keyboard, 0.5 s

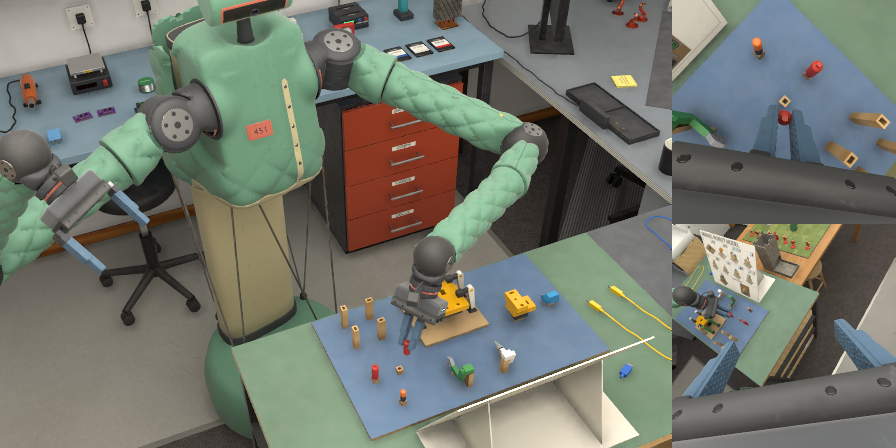R -400 846 970, 68 67 -29, -44 6 -90, 110. L 103 1303 1128, -28 89 -36, -78 1 62, 15. Base. Camera 1395, -3 65 76, 100 4 0

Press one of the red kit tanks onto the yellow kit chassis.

R> d1 r1 w1 L> d76 r41 w73 x15
